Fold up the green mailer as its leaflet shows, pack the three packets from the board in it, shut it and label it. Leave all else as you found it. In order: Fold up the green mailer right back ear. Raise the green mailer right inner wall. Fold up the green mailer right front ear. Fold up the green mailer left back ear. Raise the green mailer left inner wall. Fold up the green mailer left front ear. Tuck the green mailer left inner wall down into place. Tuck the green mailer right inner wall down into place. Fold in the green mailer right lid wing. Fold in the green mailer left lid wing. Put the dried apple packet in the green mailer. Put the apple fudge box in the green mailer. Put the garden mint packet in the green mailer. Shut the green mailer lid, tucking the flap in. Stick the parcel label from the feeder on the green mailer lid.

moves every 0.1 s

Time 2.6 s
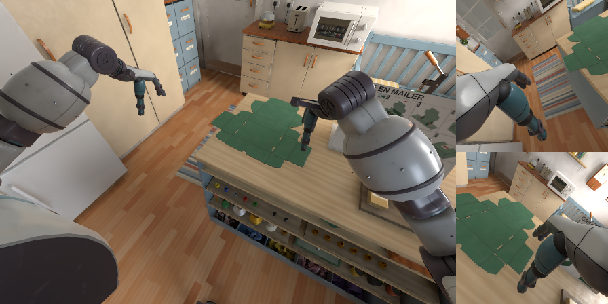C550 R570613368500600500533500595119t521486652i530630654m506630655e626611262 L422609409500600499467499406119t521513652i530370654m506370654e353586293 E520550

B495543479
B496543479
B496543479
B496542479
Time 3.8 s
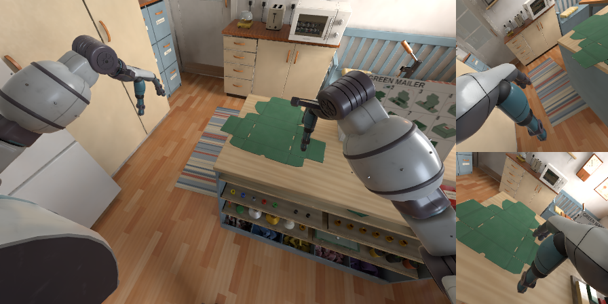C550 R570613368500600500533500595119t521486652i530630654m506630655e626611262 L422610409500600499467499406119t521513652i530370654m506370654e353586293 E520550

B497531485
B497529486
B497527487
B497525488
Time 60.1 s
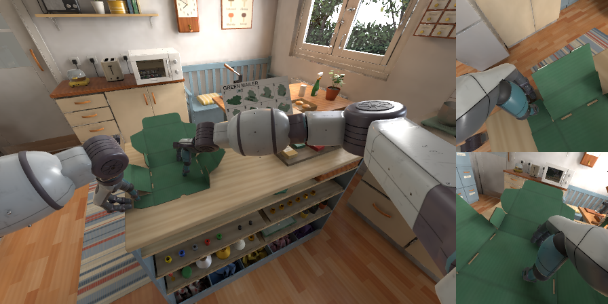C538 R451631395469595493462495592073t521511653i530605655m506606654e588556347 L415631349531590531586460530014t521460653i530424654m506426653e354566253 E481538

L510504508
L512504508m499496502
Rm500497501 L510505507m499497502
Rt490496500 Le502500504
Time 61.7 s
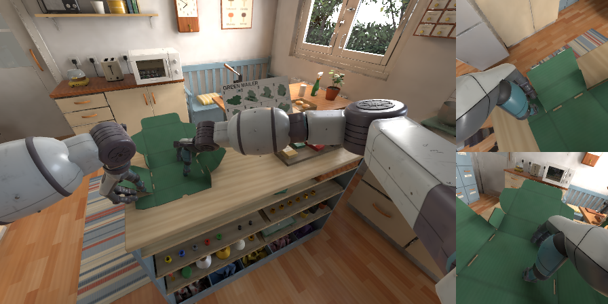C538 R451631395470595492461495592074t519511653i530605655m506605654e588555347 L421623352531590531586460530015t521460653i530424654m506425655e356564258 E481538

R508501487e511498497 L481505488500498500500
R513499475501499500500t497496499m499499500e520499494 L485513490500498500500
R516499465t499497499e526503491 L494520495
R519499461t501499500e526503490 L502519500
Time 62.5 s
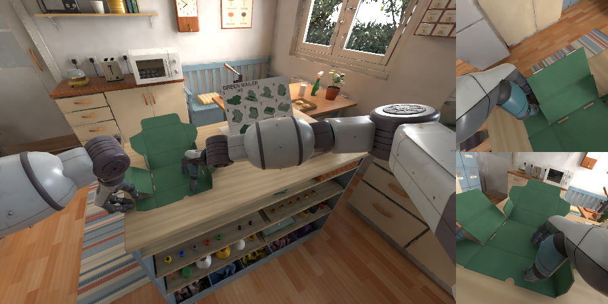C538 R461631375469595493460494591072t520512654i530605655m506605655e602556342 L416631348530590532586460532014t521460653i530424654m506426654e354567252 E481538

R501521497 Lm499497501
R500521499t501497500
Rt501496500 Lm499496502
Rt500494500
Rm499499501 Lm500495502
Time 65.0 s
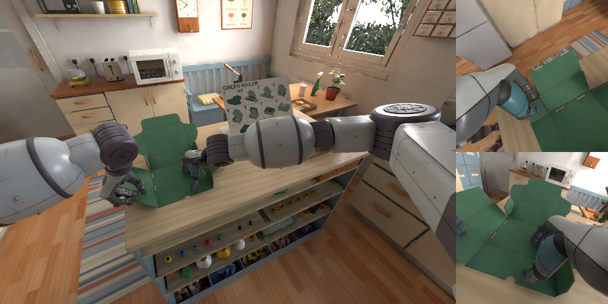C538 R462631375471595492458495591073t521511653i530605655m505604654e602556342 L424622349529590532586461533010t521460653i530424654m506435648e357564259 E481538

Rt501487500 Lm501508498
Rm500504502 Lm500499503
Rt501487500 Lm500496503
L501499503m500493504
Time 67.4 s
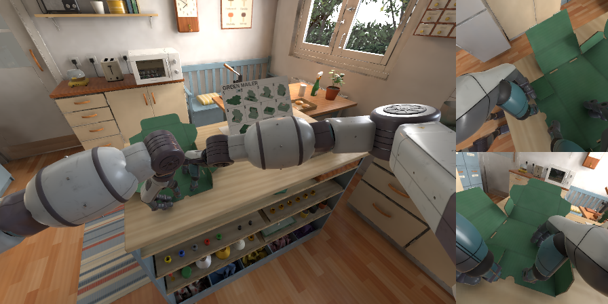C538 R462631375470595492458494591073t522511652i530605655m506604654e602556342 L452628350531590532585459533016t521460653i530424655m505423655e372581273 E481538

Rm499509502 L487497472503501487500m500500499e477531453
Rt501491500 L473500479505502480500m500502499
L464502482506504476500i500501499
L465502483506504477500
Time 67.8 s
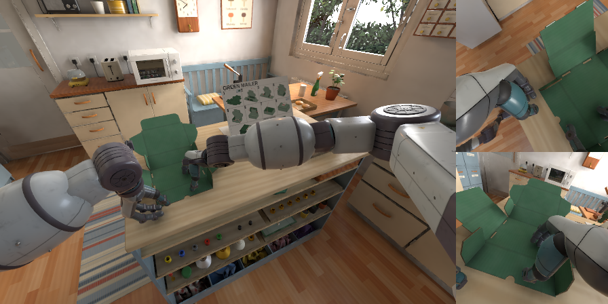C538 R462632375470595492459494591073t522512652i530605655m506605654e602556342 L444627339555575537572435526015t521460653i530424655m505424655e361590250 E481538

L477500490504502485500
Rt502492501 L491500498
hold
hold
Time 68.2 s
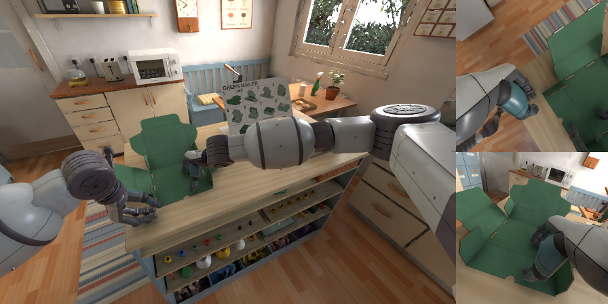C538 R462632375470595492458495591072t522512653i530605655m506605655e601556342 L441626337562569538566428523015t521460653i530424654m505424655e354590238 E481538

hold
hold
Rt501491500 L497502502
hold
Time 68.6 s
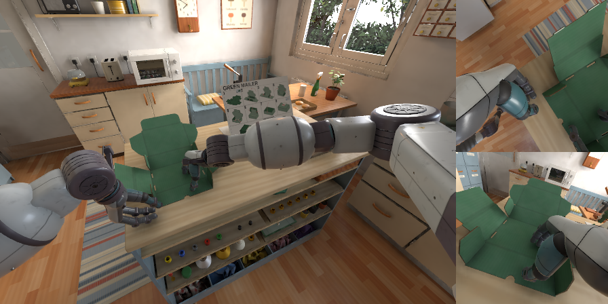C538 R462632375471595492458495591072t522512653i530605655m506605655e602556342 L441626337562569538566428523015t521460653i530424654m505424655e355590238 E481538

Rm498509502
Rm498509501
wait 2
R496514501t501490500
R493503502
R482499509e485499506
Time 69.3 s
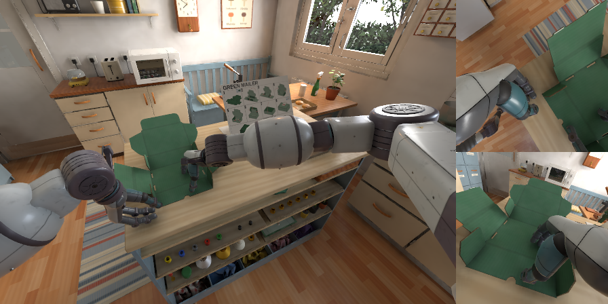C538 R461631374471595492459495591082t522505653i530605655m505610655e601556342 L440626336562569538566428523015t521460653i530424654m505424655e355590237 E481538

R469498518500500501500t500499500e471498511
R460498523500499501500t499505500m500501501e460497514
R458500524t499507501m501494500
R465502520500499500500t499505500m502492499
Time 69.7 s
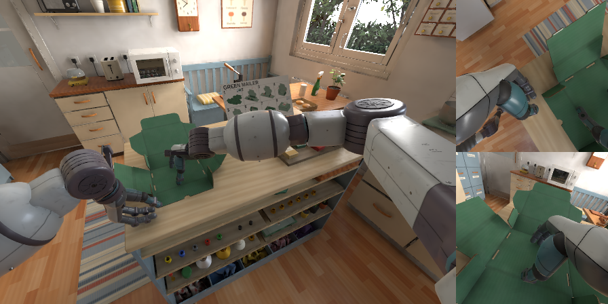C538 R445630383470595491458495591078t521509653i530605655m505610656e588555346 L441626336562569538566428523015t521460653i530424654m505424655e355590237 E481538

R477507514t500503500
R489512507
R497516502
R500519500500500501500
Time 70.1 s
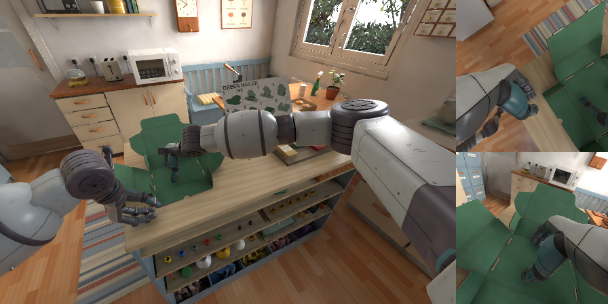C538 R440631386470595491457495590075t521509653i530605655m507604654e580556349 L440626337562569538566428523015t521460653i530424654m505424655e354590237 E481538

hold
Rt500502501m499501501
hold
Rt500503501m499502501
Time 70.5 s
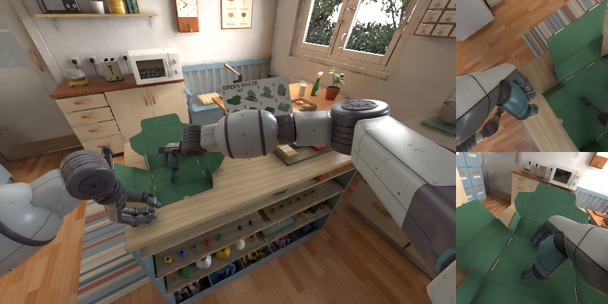C538 R441631386470595490457496590075t521509653i530605655m506604654e580556348 L440626337562569538566428523015t521460653i530424654m505424655e355590237 E481538

Rm499502501 L504501509
Rt500504500 L511501519500499500500
Rm499502502 L512500522e511501523
L505499517
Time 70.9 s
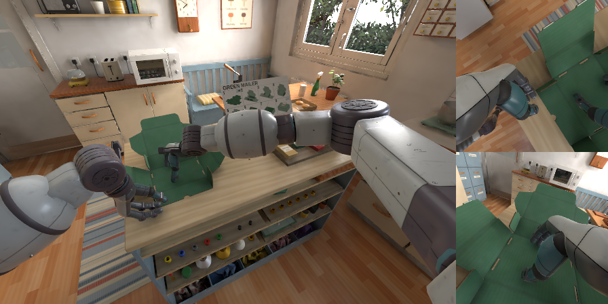C538 R441631386470595490457496590075t521510653i530605655m506605654e580556349 L444626342561569538566428524015t521460653i530424654m505424655e358591243 E481538

Rt500504500 L498495511
L495491509
Rt500505500m498503502 L494486513
L493484518
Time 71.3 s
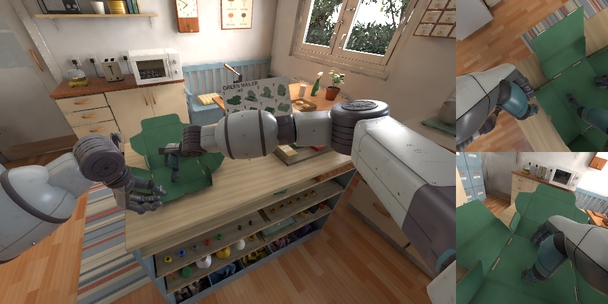C538 R441631387470595491457495590074t521510653i530605655m506605654e580556349 L443622345561569539566428524015t521460653i529424654m505424655e358589247 E481538

L493487516
L495494511
Li501500501
Rm499502501
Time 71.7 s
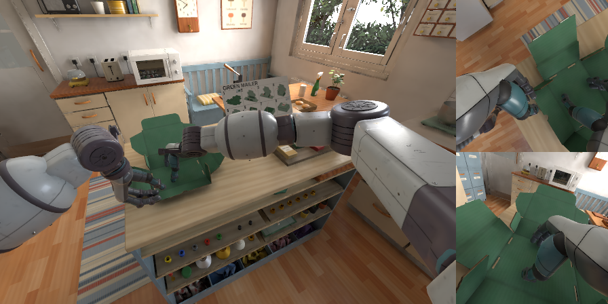C538 R440631387470595492457494590074t522511653i530605655m505606655e580557349 L442618349561569538566428524015t521460653i529425654m505424655e359587249 E481538

Rm500502501
L497503504
Rt499503501m500501501 L495503505500501500500
L492499512498502499500i501498500
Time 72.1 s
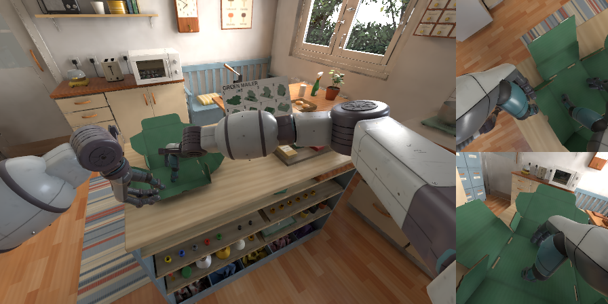C538 R440631387470595491457495590074t522511653i530605655m506606654e580557349 L441618349562569538566428524014t521460653i530427655m505424655e358587249 E481538

L489494521495501497500
L487491529493501496500i501496501
Rm499500501 L487493531492500496500i501495501
Rt498502500 L488497531492500497500i501495501e510490522
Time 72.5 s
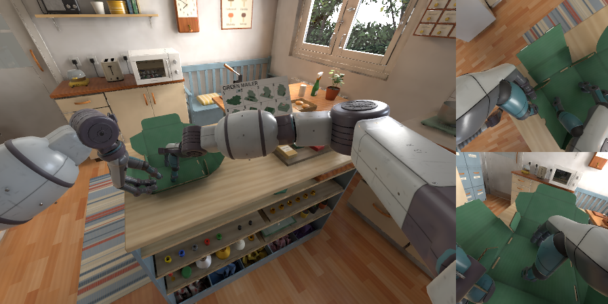C538 R440631387470595491457495590074t522511654i530605655m506606654e580556349 L437613358565569531562428530014t521460653i530426654m505424655e361585255 E481538

L488501529493500497500i501495501
L488504526494500497500
L490506523495500497500
L492506517497500498500i501495501
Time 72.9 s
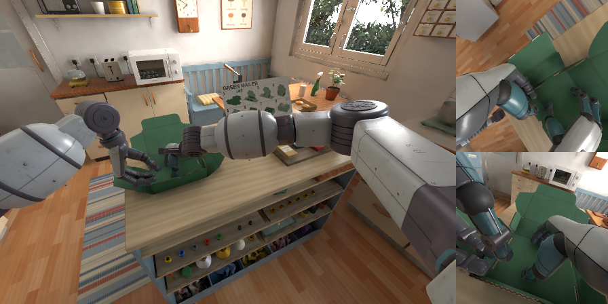C538 R440632387470595491457495590074t522511653i530605655m506606654e580557349 L434613366568569526560428536015t521460653i530425654m505425655e365582263 E481538

Rm500500501
L498505505500500500500i500497501m501499500
Lm501498500
L499505504500500500500
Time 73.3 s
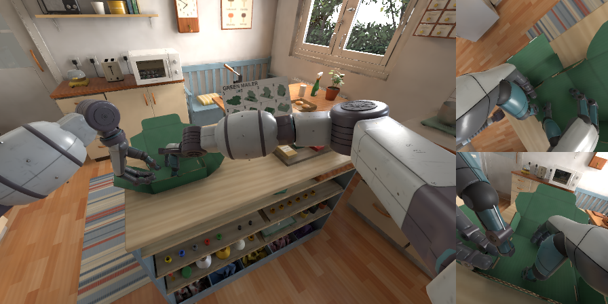C538 R440632387470595491457495590074t522511653i530605655m506606654e580557349 L433613367568569525559428537015t521460653i531423655m506426654e366582264 E481538

R498514501500501500500t497502500 Li499499500
R497505503500502500500t497501500i500501500 Lm500497501
R496489503t497497500i500504500m499504502e500492501 L498506504
R497469502t499500500i500501500m499503502e502479502 L497506505i500499500
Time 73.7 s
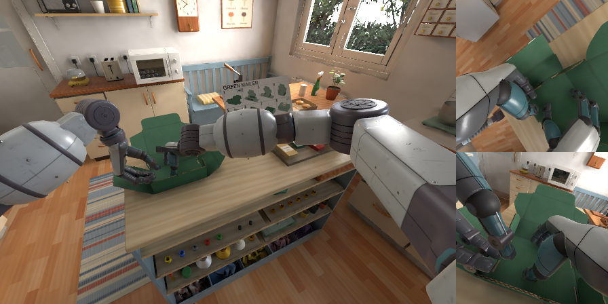C538 R440630386470595491459495591075t519511653i530606655m506606655e580556348 L433613367568569524559429537014t521460653i530424655m506427653e366582264 E481538

R502453504499500501500t501496500i500503500m500504500e507472501 L497506505m500495502
R508451509497501501500t502493500i500505500m501505499e511473499 L498506505
R516462520491503502500t502490500i500509500m501508499e512479498 L498507505m500494503
R523476533482506504500t501489500i500510500m500510499e514488497 L497508506
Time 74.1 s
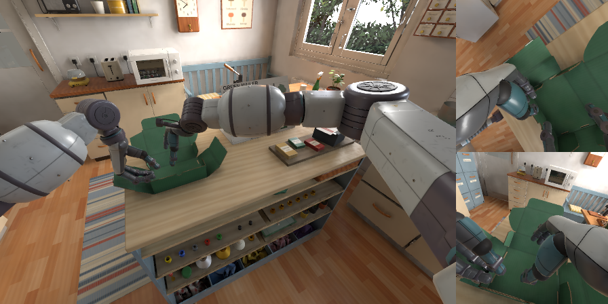C538 R444611392468594485462502592092t521502654i530614655m506615655e583545349 L431614369568569524559428537015t521460653i530423655m506427654e367582265 E481538

R528489542475508506500t500492500i500508500e512500497 L497508505i500501500m500494502
R530493547474509507500e508507498 Lm500492503
R531495547475509507500e503511499 Lm500491503
R532497545475508506500m500501500e497515500 Lm500490503
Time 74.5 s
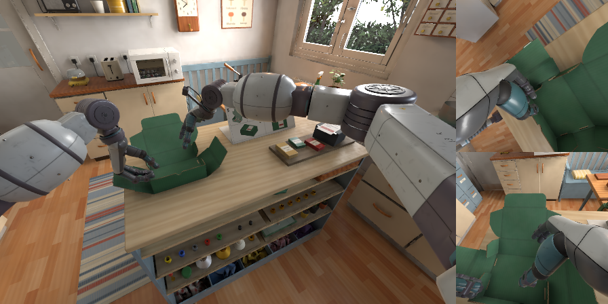C538 R456607409457580458472532590104t521495653i530621655m506620655e587546347 L431614370568569524559429537014t521460653i530424655m506428653e367581265 E481538

R529500540477508506500e492516501
R523507533480507505500e487516502 Lm500489504
R512517519486505504500e489515501 Lm500489504
R501523504 Lm500489504
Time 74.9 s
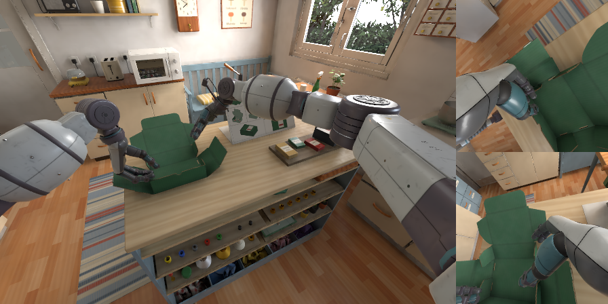C538 R463609419448564444476552582105t521495653i530621655m506621655e582553348 L431614370568569524559429537014t521460653i530424655m506427653e367581265 E481538

R495521495 Lm500488504
hold
Lm500487505
R500501501
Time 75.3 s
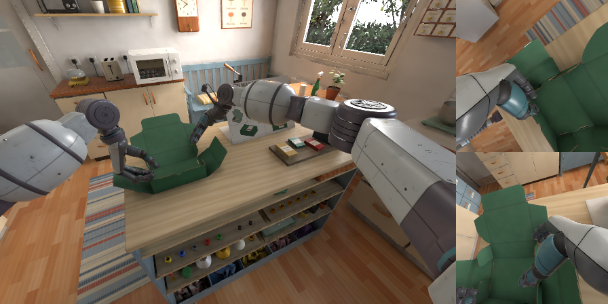C538 R462613418448564444476552582105t521495653i530621655m506621655e582556348 L431614370568569524559429537014t521460653i530424655m506426654e367581265 E481538

Lm499487505
Lm499487504
R499502501 Lm499486504
R499502502
hold
Lm500485504
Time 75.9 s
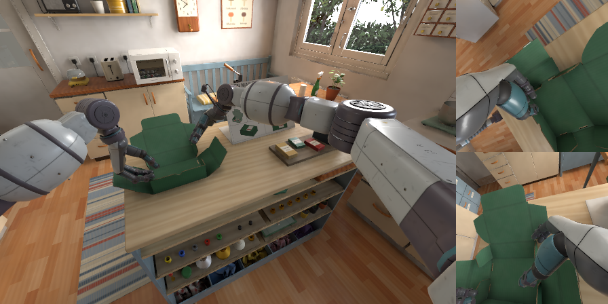C538 R462614418448564444476552582105t521495653i530621655m506621655e582556348 L431614370568569524559429537015t521460653i530424655m506426654e367581265 E481538

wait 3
R501503498 Lm500485505
R501504495
R498505493 Lm500484505
R495504493
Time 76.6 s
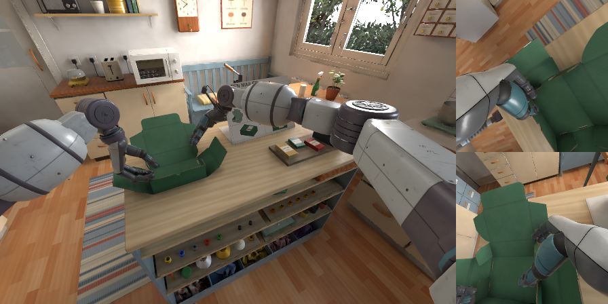C538 R462614416448564444476552582105t521495653i530621655m506621655e583556347 L431614370568569524559429537015t521460653i530424655m506425655e367581265 E481538

R497504492
R501503490501499500500 Lm499485504
R505500487503499501500
R507498484505500503500 Lm499484504
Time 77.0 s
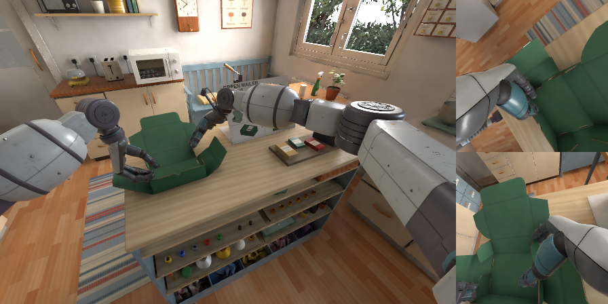C538 R463615412448566446476550583106t521495653i531622655m505621655e588556346 L431614370568569524559429537015t521460653i530424655m506425654e367581265 E481538

R507500482508500504500
R508502481510500505500i498498500m501499500e533499489
R508504481510500505500i498497500
R508505482509500505500
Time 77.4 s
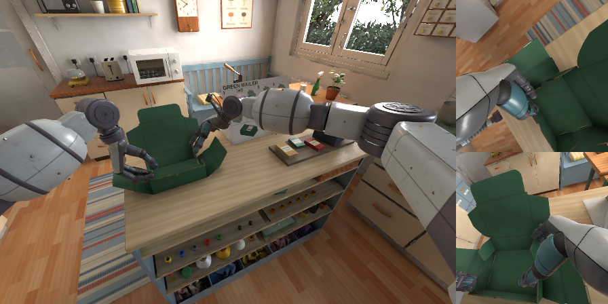C538 R466614405443569455473536590106t521495653i531622654m506621654e600555342 L431614370568569524559429537015t521460653i530424655m506425654e367581265 E481538

R505505488506499503500
Ri498497500
Rm500499500
R498503500i498497500
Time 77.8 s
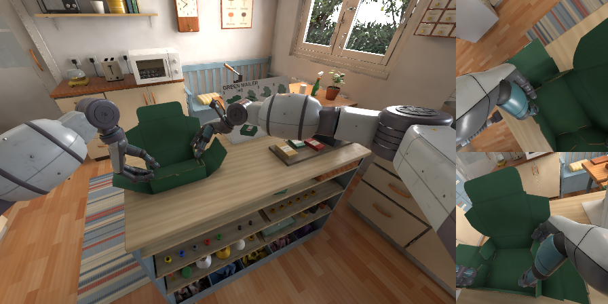C538 R467615402441570460472529591105t521495653i530621654m506620654e605556340 L431614370568569524560429537015t521460653i530424655m506424654e367581265 E481538

Lm500484505
Ri498497501
hold
R499503499
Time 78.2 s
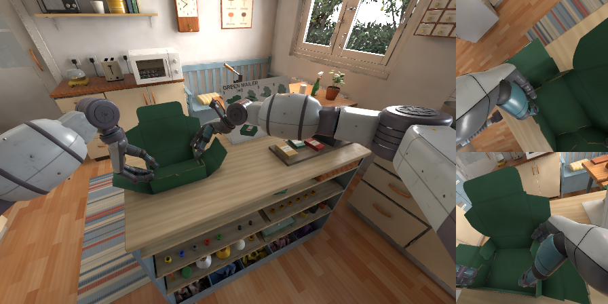C538 R467614402441570460472529591105t521495653i530621654m506620654e605556340 L431614370568569524559429537015t521460653i530424655m506424655e367581265 E481538

R502505493502501501500m501500500
R505508486506501503500
R507511482509501504500
R507512482509500504500
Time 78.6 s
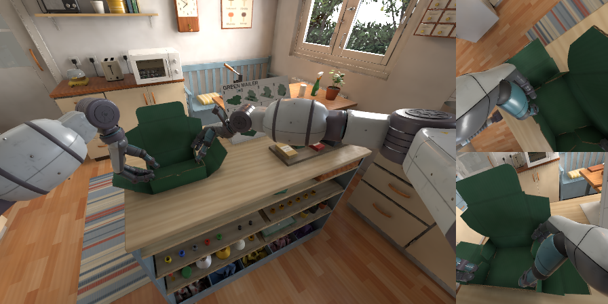C538 R469616398438571466472520594105t521495653i530620655m506621654e611557337 L431614370568569524559429537015t521460653i530424655m506424655e367581265 E481538

R506515486510500505500e518507489 Lm500485504
R504517489512500506500
R502520492515500507500
R501522495515499507500
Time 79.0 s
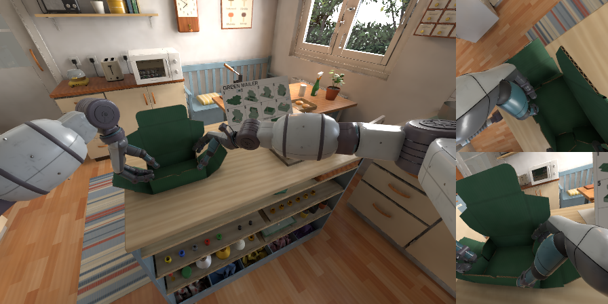C538 R471620394432570480471500596108t525492653i530621655m506620654e618562333 L431614370568569524559429537015t521460653i530424655m506424655e367581266 E481538

R500519498511500505500
Rt498504500
Ri496497501m500501501 Lm499486504
R498508502498500499500t498505501
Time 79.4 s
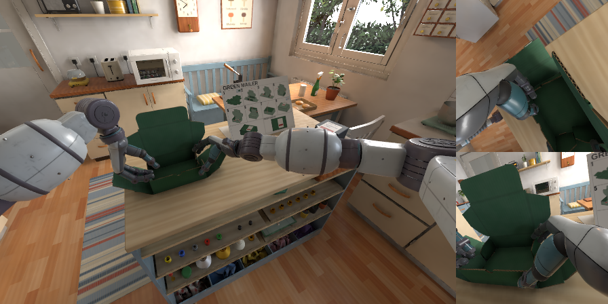C538 R471622393428569487471488595107t522493653i531621654m506620654e621571329 L431614370568569524560429537015t521460653i530424655m506424655e367581266 E481538

Rt498505501i496496501
hold
Rt499506501i495495500
R499510503 Lm499486504
R499511503i495495500m500501500 L500507501
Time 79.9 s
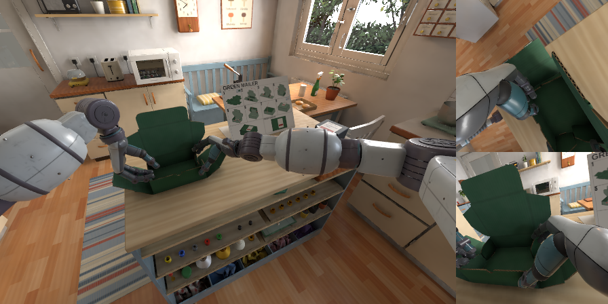C538 R470622393428568487471487595107t521493653i531621655m506620655e621571329 L431614370568569524560429537015t521460653i530424655m506424655e367581266 E481538

Rt499507501i495495500 L501496501
Rt498507501m501502500 L499483501t500501500i500499500m499485504
Rt498507501i495494501 L485479496504501504500t500505500i500496500m499485502
Rt498508501m501502500 L466483491508500508500t500508500i500492500m500498498e477486476
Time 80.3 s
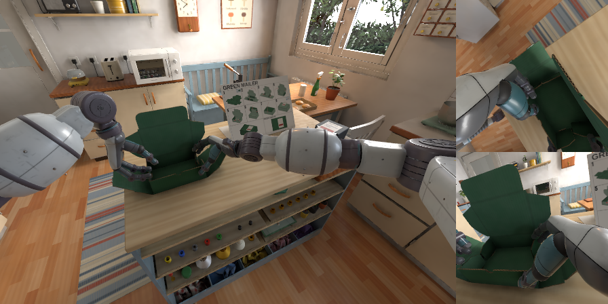C538 R470622393428568487471487595107t522494653i531621654m505620655e621571328 L429608369567570525561429535025t521461653i530423655m505409658e366579265 E481538

Ri494494501 L453491485511500511500t500510500i500491500m501503497e470487464
Rt498508501 L448494484512500511500t500507500m501505497e470489458
Rt498508501 L447498484512500512500m501503498
Rt498508501i494493501m502501499 L448500484511500512500m500502499
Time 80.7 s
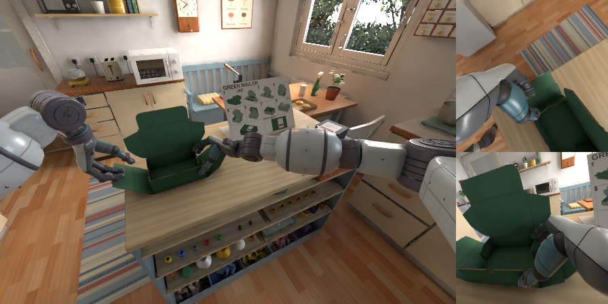C538 R471622393428568488471487595106t521494653i530622654m505621655e621571329 L409605363555575537572435524037t521470653i530414655m506412655e354574249 E481538

L451510484509500509500
L454521485506499506500
Rt498509501m502501500 L464532488e488503466
Ri494492501m502501501 L476537492e493505476
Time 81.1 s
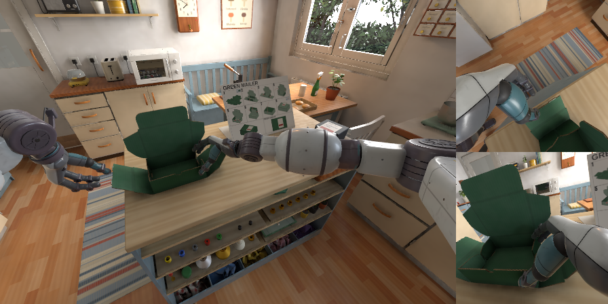C538 R471622393428568488471487595106t521495653i530622654m505621654e621571329 L390612357548576544578440518037t521471653i530414655m506413654e347574233 E481538

L490538498500500500500e499509487
Rt499509502 L500535502e503512495
Ri494491501m502500501 L504523503e503508500
hold
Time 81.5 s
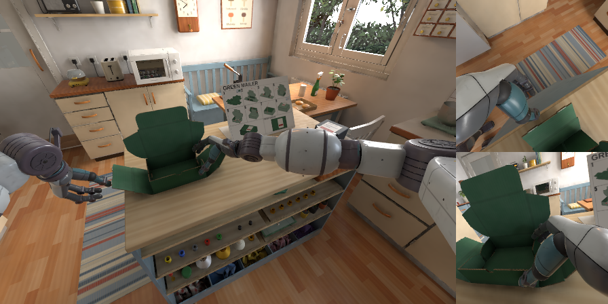C538 R470622393428568488471487595105t521495653i530621654m506621654e621571329 L388625356548576544578440518037t521471653i530414655m506413654e347578229 E481538

L500502502
R499511501m502500500
hold
Rt499508501
Ri494491501m502499500 L501501502
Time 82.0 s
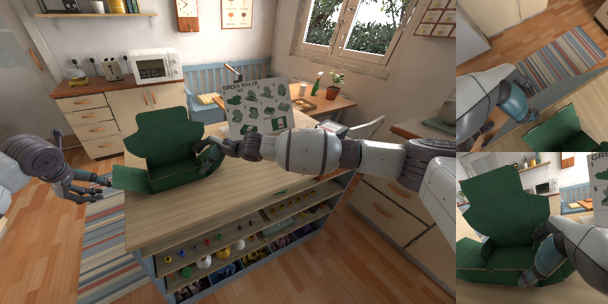C538 R471622393428568488471487595105t521496654i530621654m506622654e621571329 L388625356547576545578440518037t521471653i530414655m506413654e347578229 E481538

hold
L501501502
hold
Rm502498500
hold
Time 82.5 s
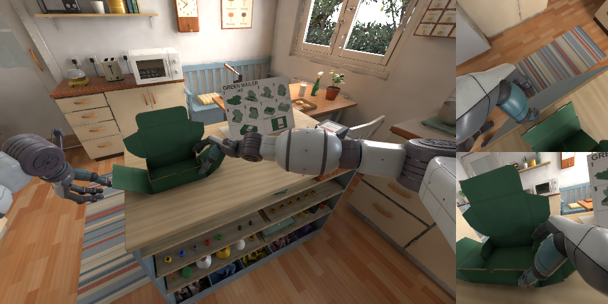C538 R471622393428568488471487595105t521496653i530621654m506621654e621571329 L389624356547576545578440518037t521471653i530414655m506413654e347578230 E481538

L503502502
L510502505500499500500
Rm502498501 L516498507500498500500
Ri494490502 L518489509
